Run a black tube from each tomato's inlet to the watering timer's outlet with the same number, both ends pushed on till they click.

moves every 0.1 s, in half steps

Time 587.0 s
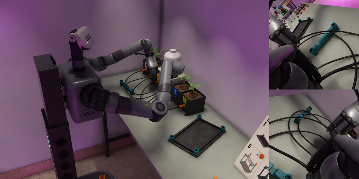C531 R546733644509600504450501587008t517534623i525558625m506559625r487542556e524707544 L527733688509600503470499596008t517468624i524444625m506442625r486457557e436712695

R501516502t503526489i499486495m500485493r500501500 L503516501t503472489i499514494m500515493
R504536502t504529487i499485494m500484492 L506538501499500503500t504469487i499516494m500516492
R506558506499500503500t504530487i499484494 L511558502i499516493
R509570506498500504500 L514568503499500503500t504468486
R510564508m500483492 L515566505499500503500i499516493m500517491
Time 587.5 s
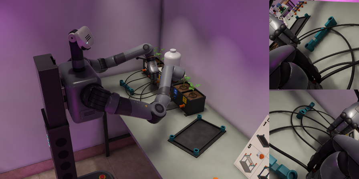C531 R547744646507600503450501587008t517535623i524558625m506559625r486543556e522711545 L529744688507600503471499596007t516467624i524445625m506442625r486457557e438715693

R513552508498500501500 L518552505499500503500
R517530508 L519530507
R520512509 L520512509
R517502508 L517504508
R513500506 L515500505
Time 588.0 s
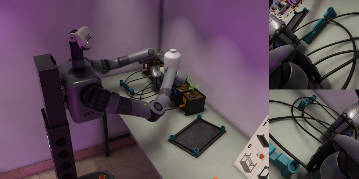C531 R551752648506600502450501587008t517535623i524558625m506559625r486543556e521711550 L534752690505600502471499596007t516467624i524445625m506442625r486457557e443715690

R512500504501498497500 L512500504501500497500
R512500504502496496500 L510500505502504496500
R514500503503496493500 L512500507505506492500
R513498501503496491500 L512498507503506491500
R514496503503494491500 L512496504505504492500
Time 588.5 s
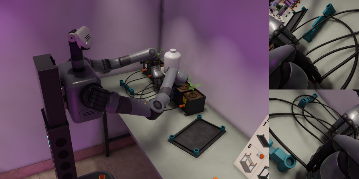C531 R553752649510599504447502585007t518535623i524558625m506559625r486543556e521710552 L536752692510599504474499596007t517467624i524444625m506443625r486457557e445714689

R516498506503496493500 L515496505503504493500
R517502508502496496500 L517500504502504496500
R516506506501496497500 L517502501501506497500
R517504504t502530486i499482493m500484492 L516502502
R517506501 L515504505
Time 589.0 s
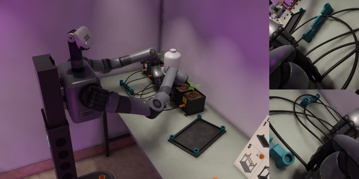C531 R555751650513599506444503583006t520536623i525559625m506557625r486543556e520709554 L537752692512599505478498597007t519467624i524443625m506444625r486457557e447713688

R517504501 L513502506502500499500
L513500506
L513500506
hold
R517502504 L513500506
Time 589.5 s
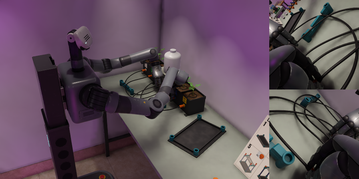C531 R555751650513599506444502583006t520536623i525560626m506558625r486543556e521709553 L537752692512599505478498597007t519467623i524443625m506443625r486457557e447713688

hold
R514504503500500500500t501529487 L510500505
R508502502t500521492i499487495m500489494r500499502 L506500501t501477491i499512495m500510494r500501502
R500500500t498505498i500497498m500499498r500498506 L500500500500500500500t499492497i500501498m500500497r500501505
R499500498t497494500i500505499m500506499r500499506 L499500498t498503500i501493500m500493500r500503507
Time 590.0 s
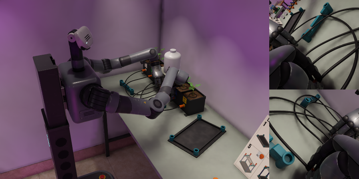C531 R555751650513599506444502583008t519535623i525560625m506558625r487542559e521709553 L537752692512599505478497597008t519467623i524442625m506442625r487458559e446714689

R500500500501502497500t497493500i501506499m500507499r500499506 Lt498505500i501492500m500492500r500502507
R497500499505508492500t497492501m500506500r500499505 L498500497502494492500t497505500i501493500m500493500r500501505
R490504499508512487500t499496500i500502500m500503500 L491502497504486483500t498504500i500497500m500496500
R487506494512516485500t500499500 L488504496504482481500t499501500m500496501
R487506494511516483500t501505500i500498500m500498500e496526450 L487506494504484481500t500497500i500503500m500500501
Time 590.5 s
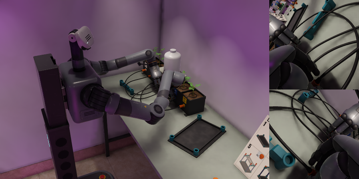C531 R553752649521597510451502587022t516528623i525566624m506566624r487540566e520714546 L536753691521597509469498595021t516473623i525434625m506436624r487460566e438718691

R490506495511516483500i500496500m500496500e496522457 L490506495504484481500t500495500i500505500m500503501
R491506497510514486500t500505500i500496500 L492504495504486483500t500495500i500505500m500504500
R494502499507508493500t500500499i500496500m500496500 L498502497502492489500t500496500i500505500m500505500
Rt500499500i500495500m500496500 Lt500496500i499505500m500505500
Ri500495500m500496500 Lt500496500i499505500m500505500
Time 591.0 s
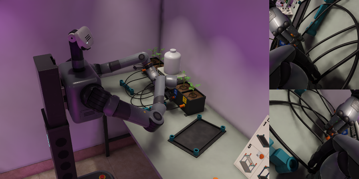C531 R552753649532594514460500592012t517532623i525560625m506560624r487540566e519718538 L535753691532594514460500592010t516467624i525441625m506440625r487460566e428724691

R503502501i500495500m500496500 L501500502t500501500i499506500m500500499
Rt500499500i500495500m500501500 Li499506500
Ri500495500 L504500502t502485495i500506497m500508496r500500499
R503500501t500508498i500497499m500496499 Lt503471489i499512494m500515494r500500497
R503500501t502520494i499493496m500490496r500500497 Lt505462481i499516491m500519491
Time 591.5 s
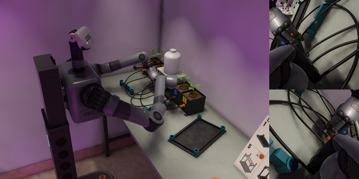C531 R552753649531594514460500592009t517531623i524553625m506559624r487540566e519718539 L535753691531594514460500592004t517464623i524447624m506441624r487460565e428724691

R507500500m500490496 L507500503r500500497
R513502501t502521493i499491496m500489495r500500497 L512500507m500519490r500500497
R520502501499498498500t502523491i499489496m500488495r500500497 L515500512502502499500r500500497
R529504500498498497500t502527488i499487494m500486493r500500497 L521502517503504498500m500520490r500500497
R536504500498498497500t503530486i499485493m500484492r500500497 L526502521
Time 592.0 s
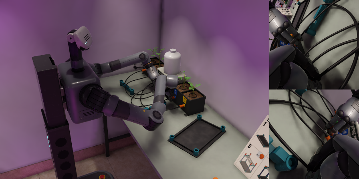C531 R553752649532594514458501591004t519535623i524553624m506558624r487540561e519717540 L535753692532594514462499592002t518462623i524447624m506441625r487460560e430723691

R543506501500498496500t503533484i499483492m500482491r500500497 L531504525503502498500r500499498
R549508499t503534483i499482492m500481490 L533506529503502498500
R554510498500500496500m500480490r500501498 L536506529503500498500
R550512501 L533508526r500499498
R544512502 L531508523503498498500
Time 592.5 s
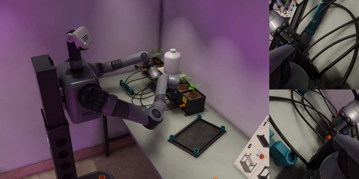C531 R554753649533593515455501589003t520539622i524556625m506560625r487541558e520716541 L537753693532594513465499594002t520460622i524444625m506439625r487459558e433722690

R544510505i498479490m500478489r500501499 L534506519
R544506505 L533504517
L532500520
R546504501 L531500523
hold
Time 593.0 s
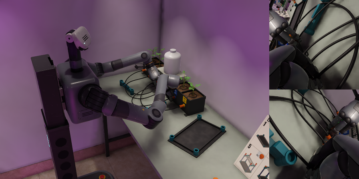C531 R555753649533593515455502589003t521538622i524556625m506560625r487542557e520716541 L537753693532594514466498594002t521460622i524445624m506439625r487458557e434722690

R546506501 L531502523
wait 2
R534506502499504498500t501528486i499482492m500481491 L523502516t501472486i499517493m500520491r500499501
R524504501499502498500t498513494i500494496m500491495r500499504 L514502510502498499500t498488495i500505497m500509496r500500504
R513502499t496494500i501508499m500504499r500498508 L506500506t496507501i501492500m500497499r500501505
R503500501500502500500t496487502i501512500m500508500r500499508 L501500502498498501500t496514501i501488500m500493499r500501505
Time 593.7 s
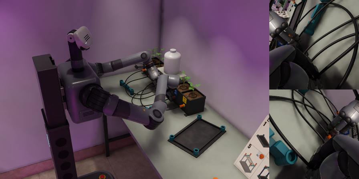C531 R555753649533593514455502589006t521538622i525559624m506562624r487541561e520717540 L537753693533593514466498594005t521461622i524442624m506438625r487458560e432722691

R500496500t496485502i501511500m500507500r500500506 L499498498498500501500t495516502i501488501m500493500r500500506
R496496500t497489501m500505500r500500503 L498496497t496514501i501493500r500501505
R494494502500498500500t499497500i500501500m500501500 L493492497t499504501i500498500
R491490501 L492488498t500499500m500496501
R492478498 L489476498t501497500i500501500
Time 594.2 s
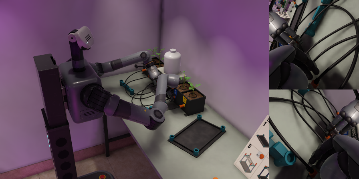C531 R554751649533593514455502589028t516524623i525568625m506569624r487540567e520716540 L536752692533594514466498594029t516476624i526431625m506431625r487460566e431722691

R487464494t500501500 L484460494m500501500
R476448489499500503500 L475446487499500506500m500501500
R466436484498502508500 L465438482497498509500
R455430479494502513500 L455432479494500513500
R449428476492500517500 L449432476494500516500
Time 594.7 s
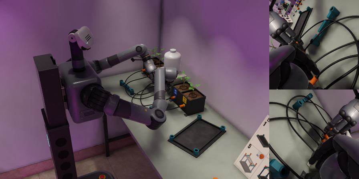C531 R546737645528595513455501589027t516525623i525568625m506568624r487540567e522713537 L527738689527596512466498594026t517475624i525432625m506432625r487460566e427718695

R447432477492500517500 L451434477492500517500
R451438479494500516500 L455442479492500517500
R461452485494500513500 L466456484493500512500
R475468490497500509500 L477472491495500508500
R488484496 L488486496
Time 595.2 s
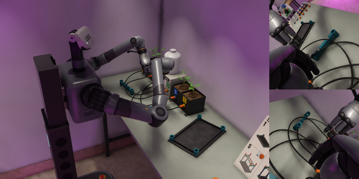C531 R534723640516598507455501589027t516525623i525568625m506568624r487540567e524709536 L516724684515599506466499594026t517475624i525432625m506432625r487460566e425714698

hold
R500500500498500501500
hold
R500500500
hold
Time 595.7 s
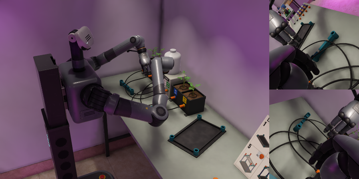C531 R534722640515599507455501589027t516525623i525568625m506568624r487540567e524708536 L516723684515599506466499594026t517475624i525432625m506432625r487460566e425713698

hold
hold
hold
hold
hold
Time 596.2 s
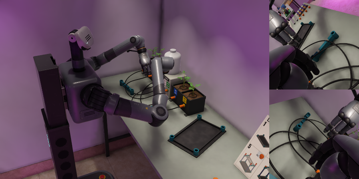C531 R534722640515599507455501589027t516525623i525568625m506568624r487540567e524708536 L516723684515599506466499594026t517475624i525432625m506432625r487460566e425713698

done
